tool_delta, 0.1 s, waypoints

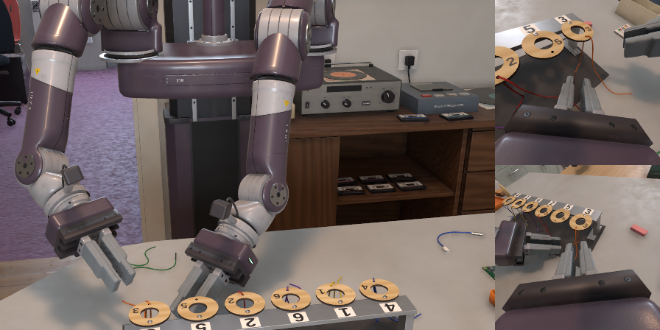R -182 436 719, 62 51 -60, -70 0 -72, 14. L -91 496 723, -51 54 -66, -79 1 62, 18. Base. Camera 1303, 0 35 94, 100 0 0

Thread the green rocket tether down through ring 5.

R500500500 L504500451500500500500 B500500500
